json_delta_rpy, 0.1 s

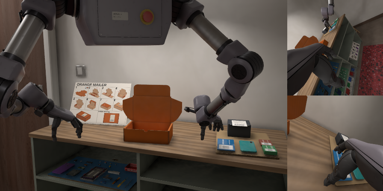R 182 -490 90, 20 -11 -97, 46 -86 19, 94, tips 15 -8 124, 26 102 126, 5 101 126, -16 102 122, -39 97 106. L 209 176 152, 17 -7 -98, -1 100 -8, 80, tips 14 0 124, 25 -94 126, 5 -94 125, -15 -94 122, -37 -91 108. Base. Camera -904 304 498, 91 -38 -17, -39 -92 -1

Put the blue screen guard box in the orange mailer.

{"right": {"position": {"x": -1.7, "y": -13.5, "z": -2.6}, "rotation": {"roll": 1.1, "pitch": -0.4, "yaw": -6.0}}}
